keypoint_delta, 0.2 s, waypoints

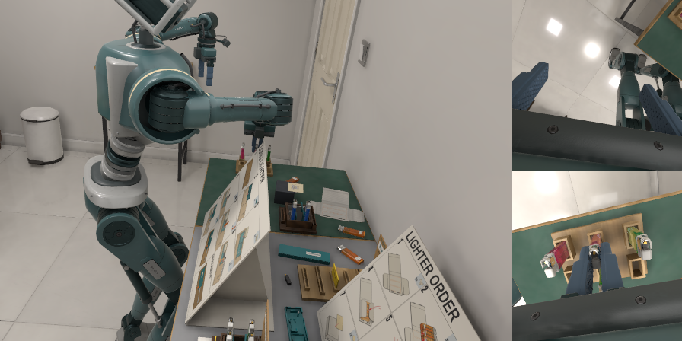R 71 634 1408, -1 98 18, 100 1 1, 11. L -151 427 1565, 0 100 0, 36 0 -93, 110. Base. Camera 708, 5 46 89, 99 -11 0

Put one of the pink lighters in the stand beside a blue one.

R500460500504500500496500500 L500501501 B500500500
